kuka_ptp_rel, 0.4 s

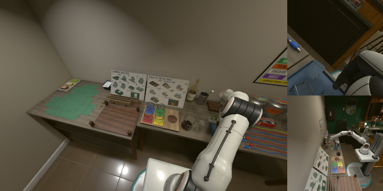R joints 27 55 66 -56 109 114, 543 -355 63, 0 0 -100, -98 -18 0, 33, tips 21 29 177, 21 105 178, 9 62 105, -14 57 94, -31 56 85. Torso joints 566. Base. Camera 22 174 817, 70 17 -69, 24 -97 0

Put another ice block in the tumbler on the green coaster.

PTP_REL {A1 0.17, A2 1.31, A3 0.35, A4 0.97, A5 -2.22, A6 1.55}
GRIP(32.6)
